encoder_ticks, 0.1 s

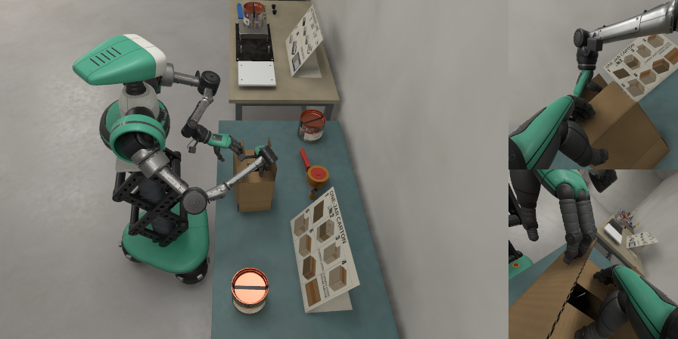R joints 45 35 -29 89 84 -91 -58, 492 -151 994, 2 6 -100, 1 100 6, 96, tips 14 -10 123, 21 105 125, 3 107 125, -13 107 122, -29 104 102. L joints 75 8 -92 120 13 -101 91, 369 -132 1032, 37 -8 -93, -91 19 -38, 66, tips 15 -6 124, 21 -88 125, 4 -86 125, -12 -85 121, -28 -90 109. Torso joints 325. Base. Camera 280 -1173 2209, 12 63 -77, 99 -14 4
2557,2445,1722,3058,3005,1018,1387,96,14,-10,123,21,105,125,3,107,125,-13,107,122,-29,104,102,2899,2139,997,3417,2191,901,3086,66,15,-6,124,21,-88,125,4,-86,125,-12,-85,121,-28,-90,109,325,0,0,2048

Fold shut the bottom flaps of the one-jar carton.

2556,2443,1718,3049,3005,1015,1381,96,16,-8,123,21,106,125,5,103,126,-13,107,122,-28,104,102,2894,2157,951,3376,2145,965,3112,67,15,-6,124,21,-88,125,4,-88,125,-13,-89,121,-28,-90,109,323,0,0,2048
